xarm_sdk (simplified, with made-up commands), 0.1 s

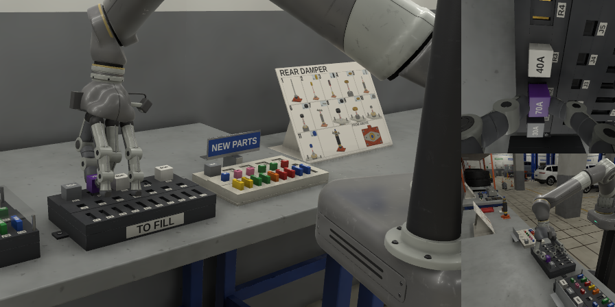R 580 395 942, -12 15 -98, -94 -32 6, 16, tips 0 -20 174, 30 95 176, 0 19 177, -30 95 176. Camera -499 547 1317, 89 -35 -29, -35 -94 4
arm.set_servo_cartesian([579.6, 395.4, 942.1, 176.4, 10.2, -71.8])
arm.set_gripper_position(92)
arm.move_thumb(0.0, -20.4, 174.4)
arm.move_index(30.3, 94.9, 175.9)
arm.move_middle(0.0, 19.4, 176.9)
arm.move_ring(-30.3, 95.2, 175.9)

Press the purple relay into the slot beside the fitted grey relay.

arm.set_servo_cartesian([579.6, 395.6, 938.1, 176.4, 10.1, -71.8])
arm.set_gripper_position(9)
arm.move_thumb(0.0, 12.7, 157.3)
arm.move_index(30.3, 94.6, 176.1)
arm.move_middle(0.0, -30.5, 144.9)
arm.move_ring(-30.3, 94.9, 176.0)
